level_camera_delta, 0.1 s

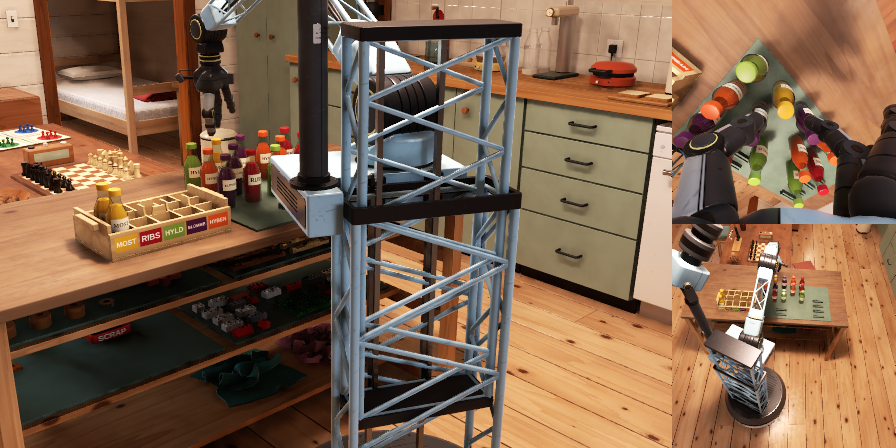R -356 456 2221, 0 100 7, 6 -7 100, 55, tips 0 -40 176, 30 125 157, 0 38 178, -30 124 157. Base. Camera 1464, 0 33 95, 100 0 0

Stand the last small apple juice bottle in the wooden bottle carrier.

R502499505501500500499t500499500i500500500m500500500r500500500 B500500500
